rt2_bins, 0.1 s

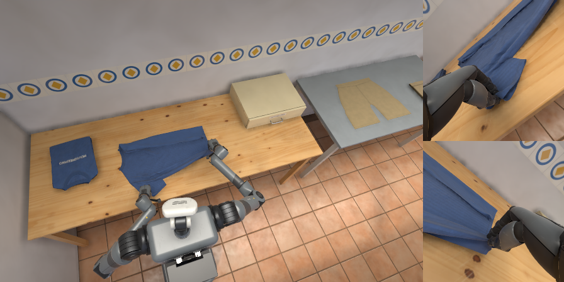R 596 -333 890, 14 1 -99, 99 1 14, 0, tips 15 39 124, 24 49 125, 6 51 125, -13 47 121. L 414 147 818, 2 0 -100, -100 7 -2, 0, tips 16 -40 125, 24 -55 125, 6 -54 125, -13 -51 121. Base. Camera -113 10 2379, 45 -22 -87, -30 -95 8

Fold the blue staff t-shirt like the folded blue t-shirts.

0 128 128 128 128 128 128 255 128 128 128 128 128 128 128 128 128 128 128 128 128 128 128 128 128 128 255 129 124 124 128 130 126 128 130 126 128 128 128 128 128 128
